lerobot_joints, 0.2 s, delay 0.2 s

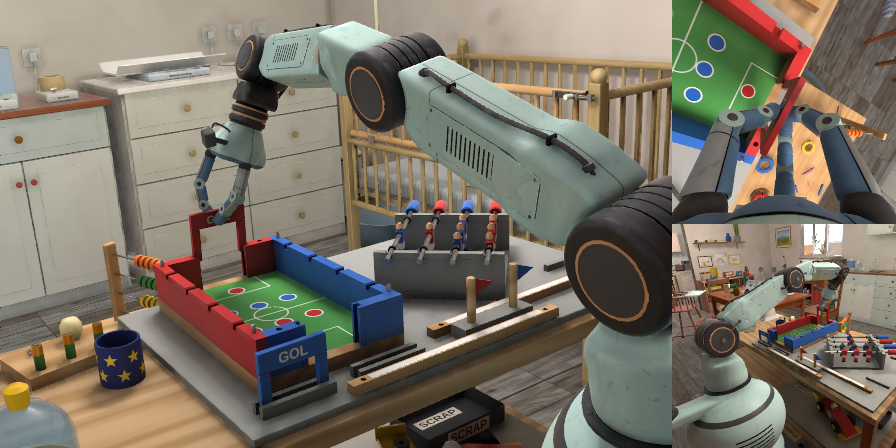R joints 84 61 33 37 84 -5, 167 -688 147, 43 1 -90, 12 -99 5, 2, tips 0 -13 146, 5 5 145, -6 5 144. Torso joints 163. Base. Camera 519 505 489, -41 -87 -29, -89 44 -7
{"j1.pos": 84.4, "j2.pos": 61.0, "j3.pos": 33.1, "j4.pos": 36.6, "j5.pos": 83.7, "j6.pos": -5.4, "grip.pos": 2, "thumb_x.pos": 0.0, "thumb_y.pos": -12.7, "thumb_z.pos": 145.6, "index_x.pos": 4.9, "index_y.pos": 5.2, "index_z.pos": 145.1, "middle_x.pos": -5.6, "middle_y.pos": 5.2, "middle_z.pos": 144.3, "t1.pos": 162.9, "forward.pos": 0.0, "left.pos": 0.0, "turn_left.pos": 0.0}

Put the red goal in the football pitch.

{"j1.pos": 83.7, "j2.pos": 62.5, "j3.pos": 34.3, "j4.pos": 36.2, "j5.pos": 81.0, "j6.pos": -5.8, "grip.pos": 14, "thumb_x.pos": 0.0, "thumb_y.pos": 10.6, "thumb_z.pos": 130.9, "index_x.pos": -19.9, "index_y.pos": -11.4, "index_z.pos": 123.1, "middle_x.pos": 18.1, "middle_y.pos": -10.2, "middle_z.pos": 124.3, "t1.pos": 162.8, "forward.pos": 0.0, "left.pos": 0.1, "turn_left.pos": 0.0}
